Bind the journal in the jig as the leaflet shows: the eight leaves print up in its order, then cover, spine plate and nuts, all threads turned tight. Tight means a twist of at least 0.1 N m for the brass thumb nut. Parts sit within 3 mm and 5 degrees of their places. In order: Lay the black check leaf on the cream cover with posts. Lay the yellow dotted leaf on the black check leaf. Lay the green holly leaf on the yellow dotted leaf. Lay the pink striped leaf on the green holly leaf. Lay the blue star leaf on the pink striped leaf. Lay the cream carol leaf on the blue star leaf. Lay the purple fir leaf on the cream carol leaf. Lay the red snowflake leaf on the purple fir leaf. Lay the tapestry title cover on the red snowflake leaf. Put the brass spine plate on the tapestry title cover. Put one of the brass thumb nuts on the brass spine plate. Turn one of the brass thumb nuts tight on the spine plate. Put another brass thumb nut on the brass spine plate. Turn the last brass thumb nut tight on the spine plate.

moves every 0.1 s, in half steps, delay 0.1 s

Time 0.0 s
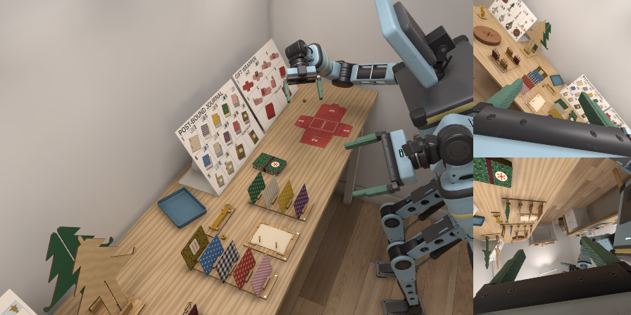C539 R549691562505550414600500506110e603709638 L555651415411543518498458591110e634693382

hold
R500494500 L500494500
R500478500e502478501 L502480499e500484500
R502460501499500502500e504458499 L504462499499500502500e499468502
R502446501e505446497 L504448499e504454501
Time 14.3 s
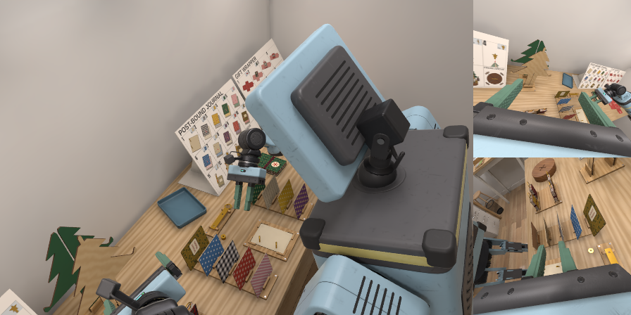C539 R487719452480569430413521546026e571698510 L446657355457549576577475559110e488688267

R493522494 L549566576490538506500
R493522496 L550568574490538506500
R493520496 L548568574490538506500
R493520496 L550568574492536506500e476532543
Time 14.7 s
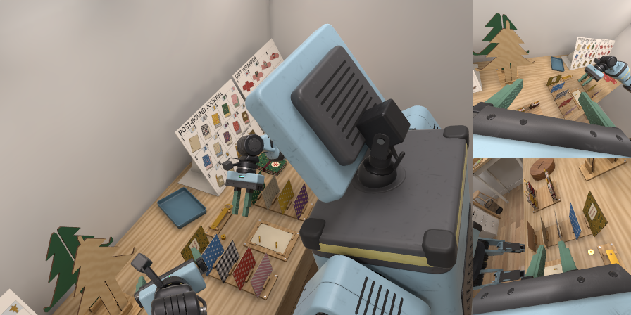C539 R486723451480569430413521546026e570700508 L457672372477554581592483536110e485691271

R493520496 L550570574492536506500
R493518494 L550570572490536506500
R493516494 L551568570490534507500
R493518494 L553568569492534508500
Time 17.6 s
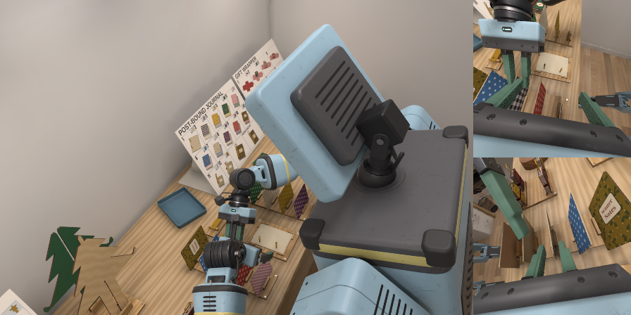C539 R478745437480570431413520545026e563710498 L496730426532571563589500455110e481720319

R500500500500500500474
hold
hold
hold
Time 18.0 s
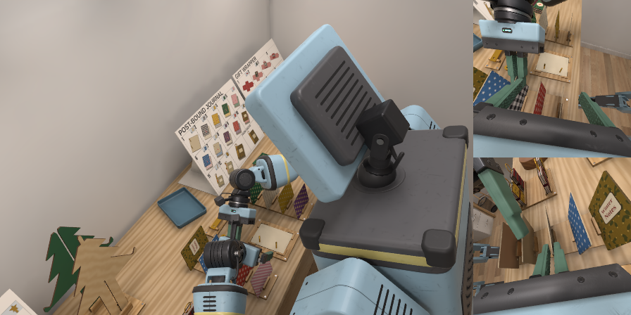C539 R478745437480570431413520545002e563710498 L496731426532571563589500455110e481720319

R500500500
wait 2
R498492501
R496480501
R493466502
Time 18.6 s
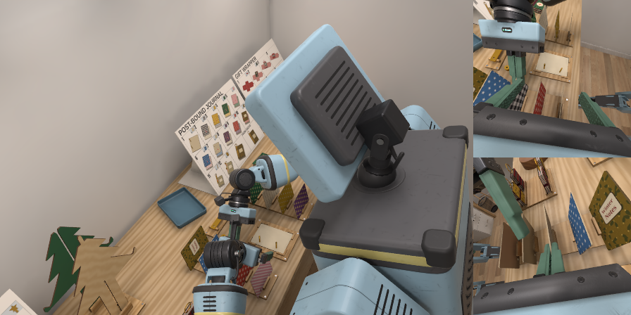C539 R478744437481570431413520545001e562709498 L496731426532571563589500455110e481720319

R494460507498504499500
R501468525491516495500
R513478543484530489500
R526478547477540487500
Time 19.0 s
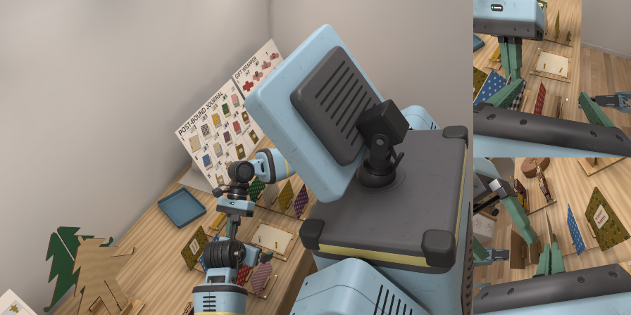C539 R478737441476568430418524552001e567708502 L496731426532571563589500455110e481720319

R536474543470548488500
R546472538468550487500
R552470531469548485500
R557472526466548486500e609476524
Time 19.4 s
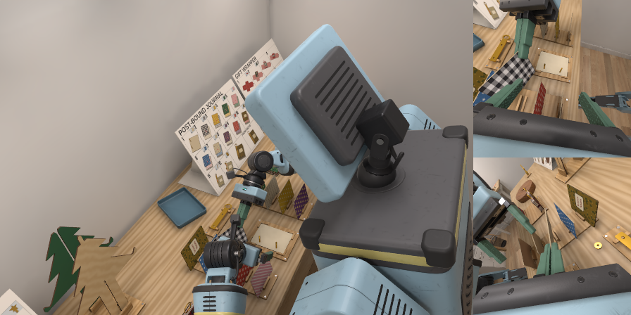C539 R486731450457556429443545569001e588707508 L496731426532571563589500455110e481720319

R562476522464548486500
R569482515464548488500
R568490509463546490500
R567498506461546489500
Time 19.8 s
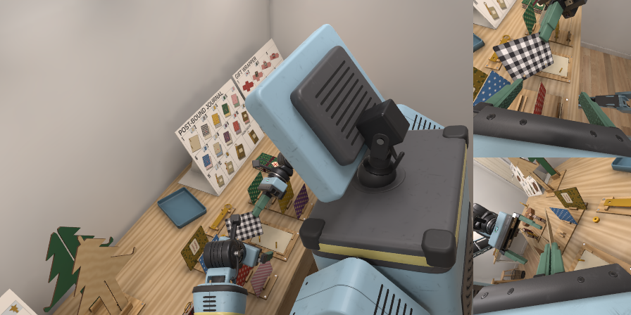C539 R501727455436543436475568569001e613698511 L496731426532571563589500455110e481720319

R563506503461544491500
R551510502467538493500
R537512502472530494500
R529514502476526497500
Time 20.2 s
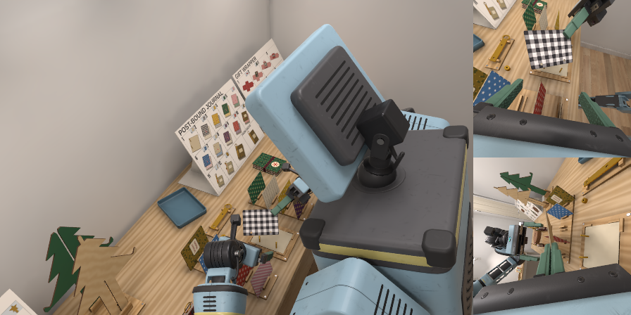C539 R513728456421532448499585553001e627688511 L496731426532571563589500455110e481720319

R525520501474526497500
R522524504472528496500
R521528508472528496500
R518536509469528498500
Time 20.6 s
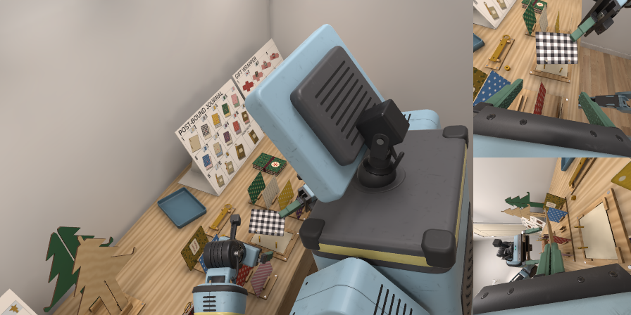C539 R519733456412524459511594533001e639698499 L496731426532571563589500455110e481720319

R514542510469530498500
R507538506482520499500
R501532502
R499520502498500499500
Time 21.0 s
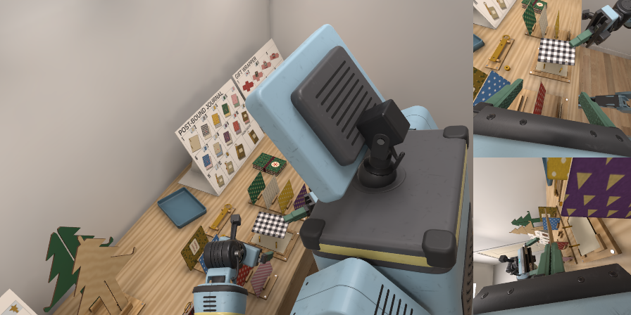C539 R521741458406519471516598514001e647710480 L496730426532571563589500455110e481720319

hold
hold
hold
R501502498500502500500
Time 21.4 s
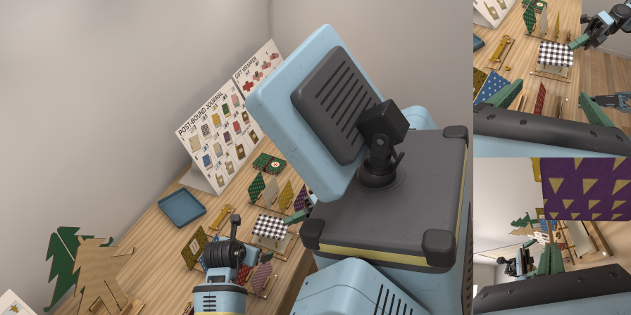C539 R521743458407519470516598514001e647711479 L496731426532571563589500455110e481720319

R501506498500506500500
R501508498502510501500
R502510499502510501500
R502510501500508500500
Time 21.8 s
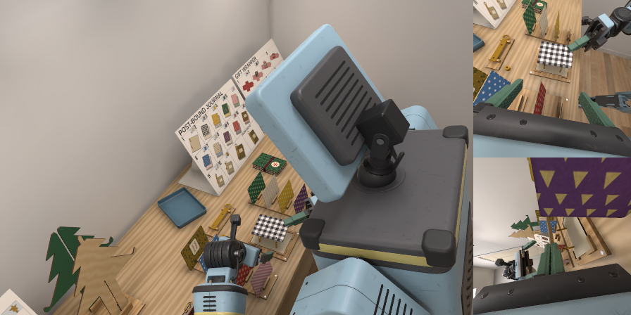C539 R522744458405519476517598513001e648712476 L496731426532571563589500455110e481720319

R500512500
R500512500
R500510500
R500510500
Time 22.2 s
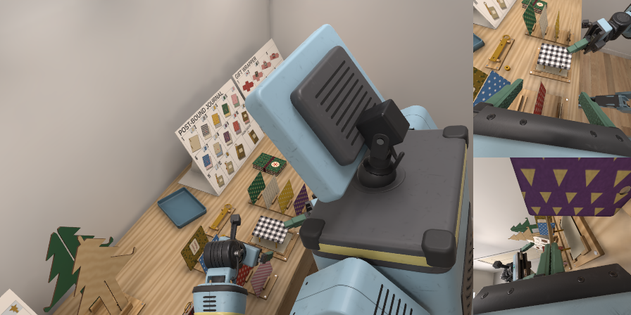C539 R522747458405519478517598513001e649714472 L496731426532571563589500455110e481720319

R499510502
R499510502
R500508500
R500508500
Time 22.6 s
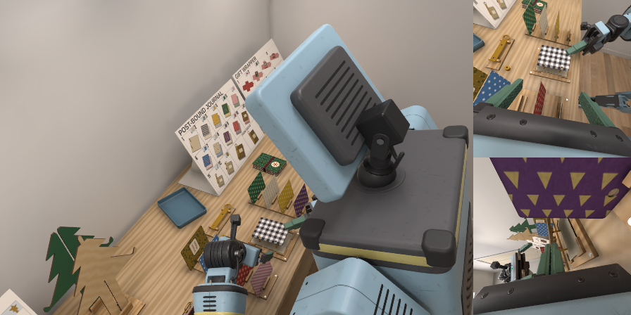C539 R522749458404519478517598513001e648716469 L496731426532571563589500455110e481720319

R500510500
hold
hold
R500500500502500501537
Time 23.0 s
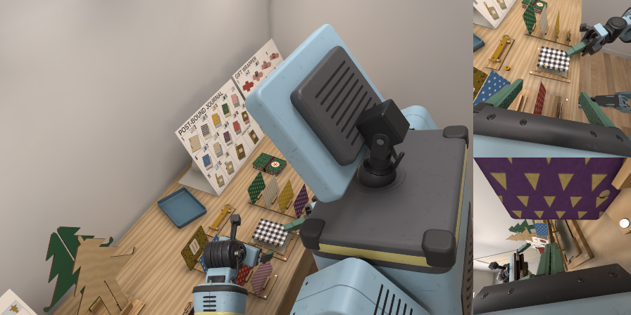C539 R522750458405519478517598513001e648717468 L496731426532571563589500455110e481720319

hold
hold
hold
hold
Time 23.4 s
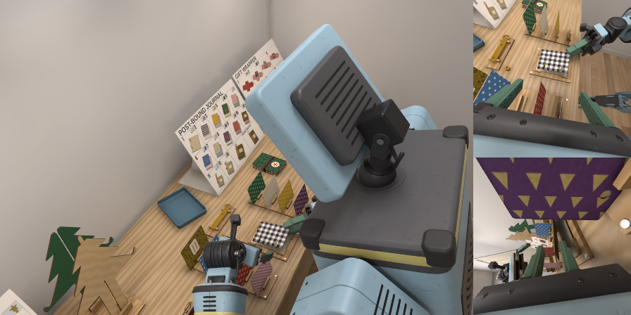C539 R522750458404519478517598514038e648717467 L496731426532571563589500455110e481720319

hold
hold
hold
R507498512
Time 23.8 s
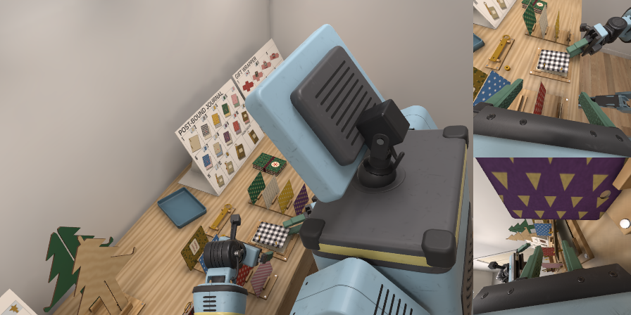C539 R522750458404519478517598514038e648717467 L496731426532571563589500455110e481720319

R516498525e510492493
R524496532e518488488
R532492534502498501488e520486487
R540482528510486503500e524478496
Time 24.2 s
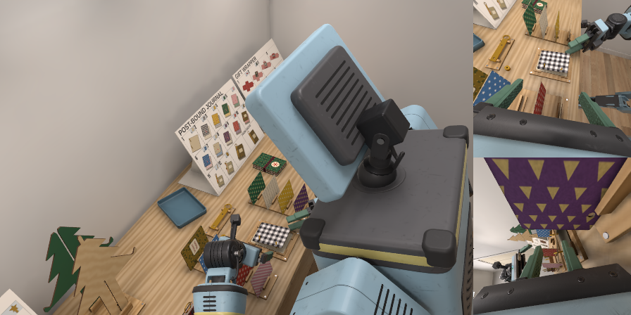C539 R527749465405520477517598514033e652714465 L496731426532571563589500455110e481720319

R544468521521472508500e522470510
R545460519530462511500
R542458520535458510500
R536458527537456510500
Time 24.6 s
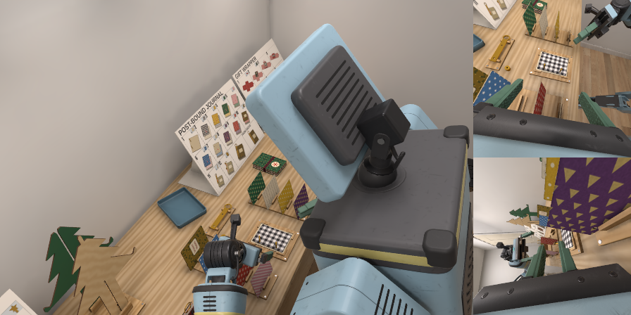C539 R537741469412521457504593537026e656707471 L496731426532571563589500455110e481719319

R530456533538454513500
R521460543538454513500
R513466551538454513500
R502472559538454513500e454472583
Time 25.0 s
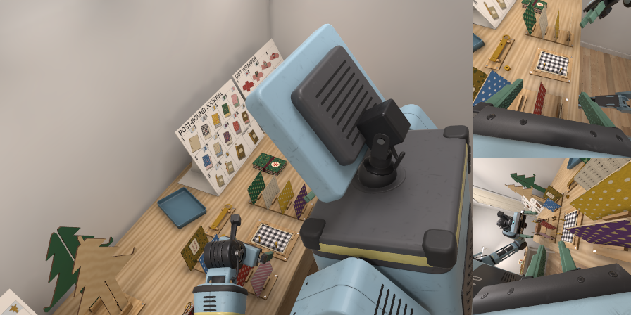C539 R542732478428529437479578559026e651701484 L496731426532571563589500455110e481719319

R494476565540456511500e447466587
R490482566540456511500e440464583
R486486567538456513500
R481490567538456513500
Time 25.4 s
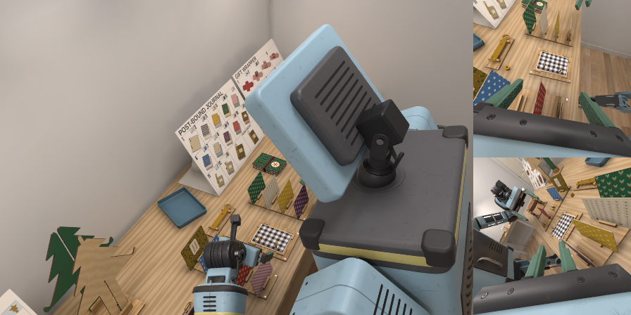C539 R540728493448544426451555567026e638694502 L496730426532571563589500455110e481719319

R482498565540456511500e430454564
R483500560539460511500
R485504552537462510500
R484512541535464510500
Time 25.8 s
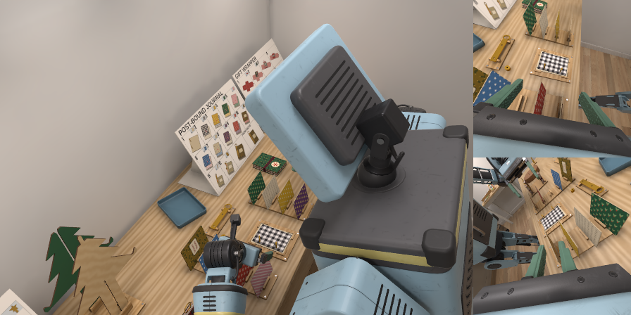C539 R536728506468562428426531560026e624688512 L496731426532571563589500455110e481719319

R485518531529470508500
R490526514519480505500
R495532496
R498524491
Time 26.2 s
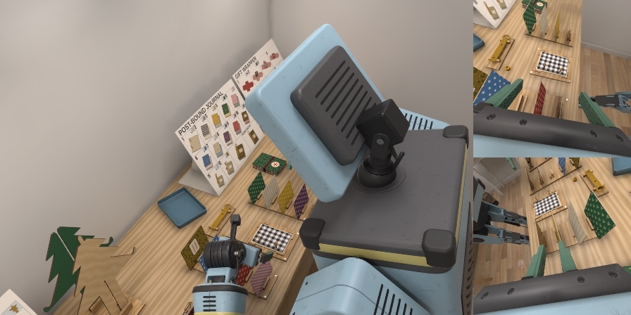C539 R534733509476571434416519551026e618692513 L496731426532571563589500455110e481719319

hold
hold
R482524491498494501500
R467548483498488501500
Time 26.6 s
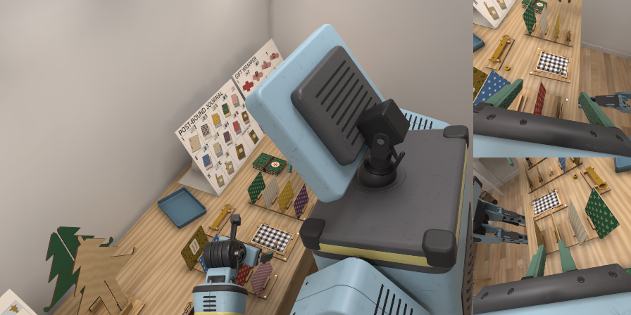C539 R533736508476570433416519550026e616694512 L496730426532571563589500455110e481719319

R474550482498490499500
R490538485
R499524489
R502514492
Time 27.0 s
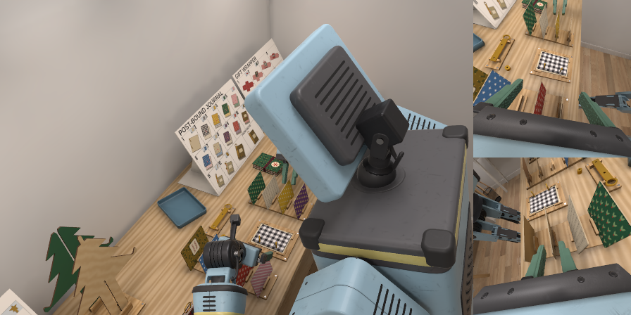C539 R529745504480570431413520546026e611700510 L496731426532571563589500455110e481719319

hold
hold
hold
R500500500500500500474
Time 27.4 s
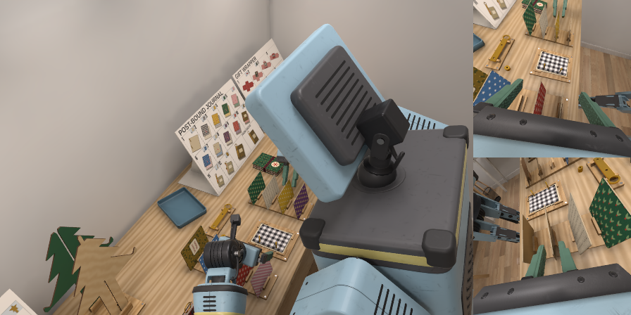C539 R529745504480570431413520546026e611701510 L496731426532571563589500455110e481719319

hold
hold
hold
hold
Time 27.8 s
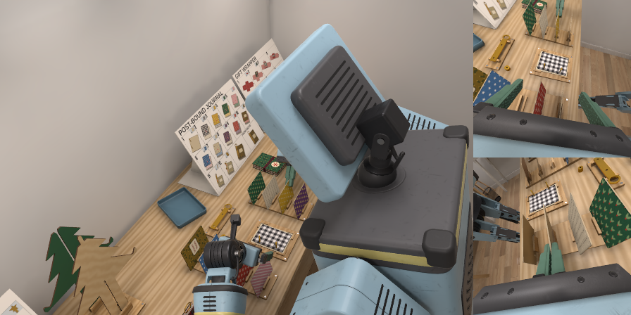C539 R529745504480570431413520546001e611701510 L496731426532571563589500455110e481719319

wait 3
R498490501
R495480503
R493468504
R491458504500504500500
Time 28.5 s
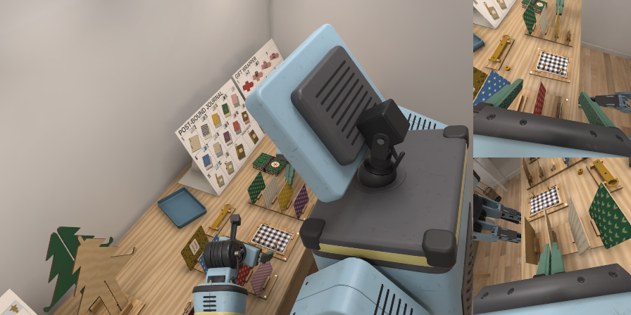C539 R529741504480570431413520546001e610700511 L496731426532571563589500455110e481719319

R488452492490516497500
R485452479477528494500
R483452470469538491500
R484452462465544490500
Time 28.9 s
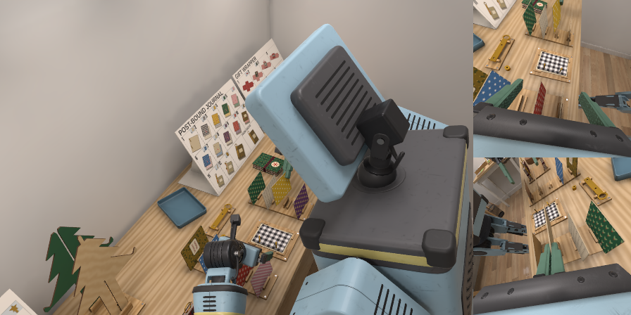C539 R525731501469561427424531558001e614698511 L496731426532571563589500455110e481719319

R486458453463548490500
R489464449461548489500
R495474443461548489500
R501486438461548489500
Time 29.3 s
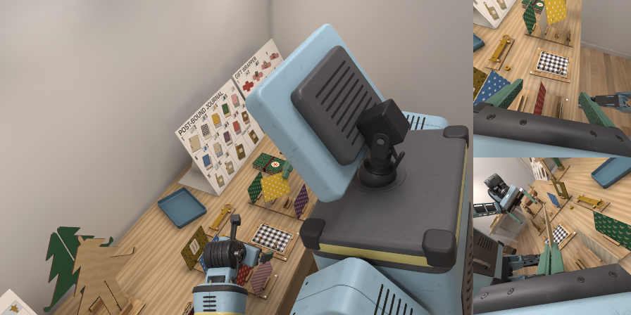C539 R523723490446544428452554569001e627696507 L496731426532571563589500455110e481719319

R504498435461548489500
R506506435461548489500
R508516436462548487500
R509522438462546487500
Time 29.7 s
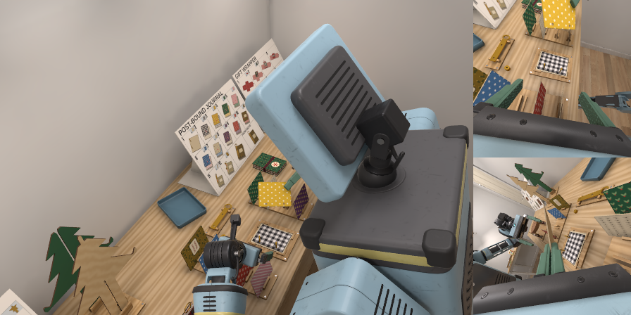C539 R524724475425530441482577561001e641699496 L496731426532571563589500455110e481719319

R506530441460546489500
R502536449459546491500e537514450
R497542458459544491500e523518456
R493548467461542491500e511528460
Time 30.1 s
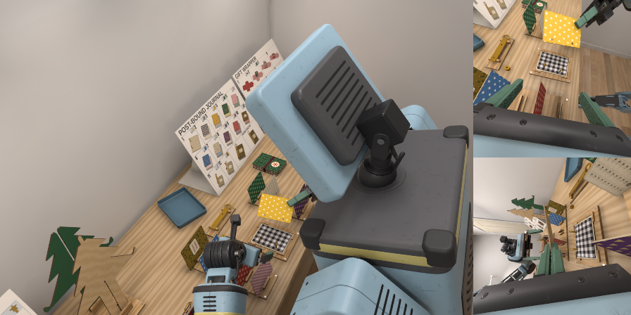C539 R525732464410521462507593536001e650703485 L496730426532571563589500455110e481719319

R489550474465536492500e501536459
R488546482471528494500e497538458
R492538492485516496500e499532460
R499532498e499524466
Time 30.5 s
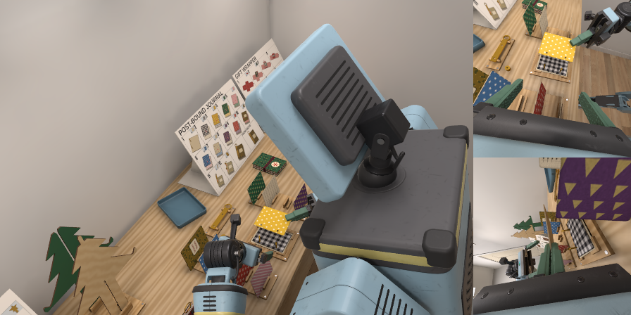C539 R523742460404519477516598514001e650711475 L496731426532571563589500455110e481719319

R499516502500500500500e501512482
Re499504496
R500500500
hold
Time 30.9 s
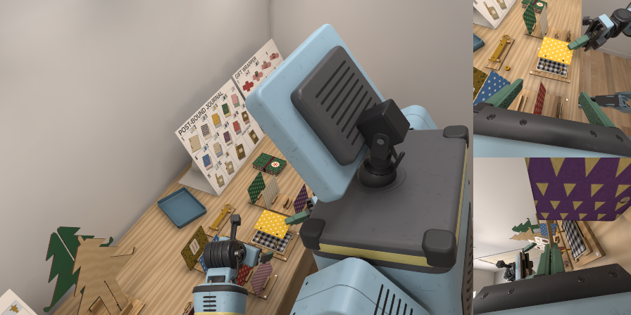C539 R523744460404519478516598513001e650712473 L496731426532571563589500455110e481720319

hold
hold
R501502498498498499500
R497504495499496498500
R494506492499496498500
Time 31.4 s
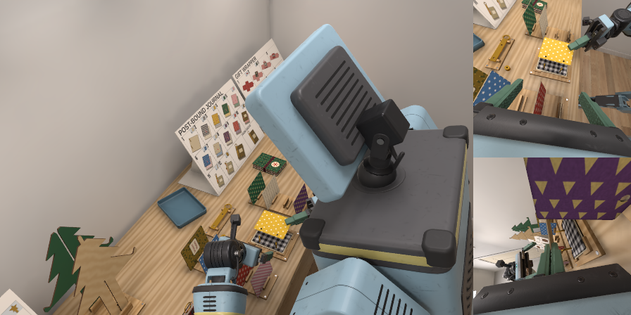C539 R522745459405520476517598513001e649712474 L496731426532571563589500455110e481719319

R494506492501496498500
R494506492500494500500
R494506490499494498500
R496506491499496498500
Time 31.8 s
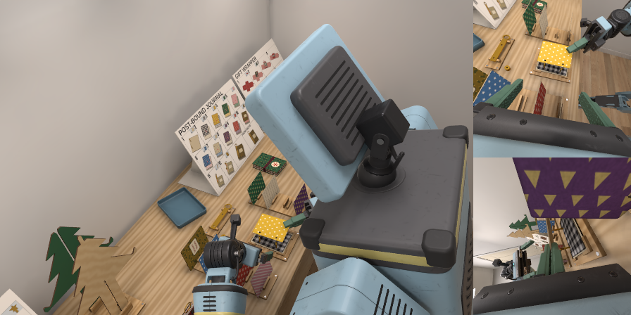C539 R521746457406521472518598513001e647712478 L496731426532571563589500455110e481720319

R499506498
R500508500
R500508500
R500508500
